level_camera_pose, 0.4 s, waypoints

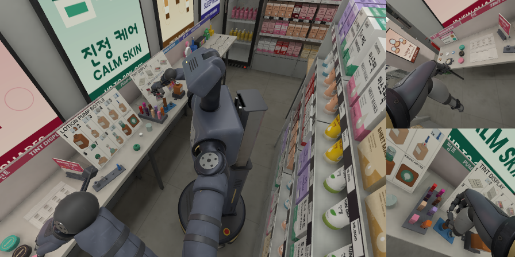R -260 751 1020, -5 100 2, -89 -5 45, 0, tips 17 35 106, 19 54 108, 7 44 66, -10 42 59, -22 41 53. L -333 547 133, 0 100 0, 100 0 7, 96, tips 15 12 123, 21 -106 124, 4 -106 125, -13 -107 122, -28 -104 102. Base. Camera 1731, -2 72 69, 100 3 0
R435688505495600502411495545000t500500500i500500500m500500500r500500500l500500500 L417637283500600500600500507096t500500500i500500500m500500500r500500500l500500500 B500500500

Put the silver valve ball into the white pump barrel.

R446687527496600504424494564000t500502499i501497498m500499501r500500501l501499501
